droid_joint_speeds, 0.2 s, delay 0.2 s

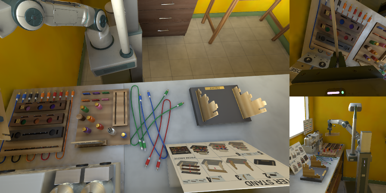R joints -54 47 -14 49 10 85 118, 496 489 245, 0 0 -100, -96 -27 0, 6. Torso joints 501. Base. Camera -12 761 740, -12 -38 -92, -96 29 1

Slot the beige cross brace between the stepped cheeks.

[-0.02, -0.03, -0.01, 0.05, -0.02, -0.04, 0.01, 1.00, 0.000, -0.242, -0.010, 0.43]
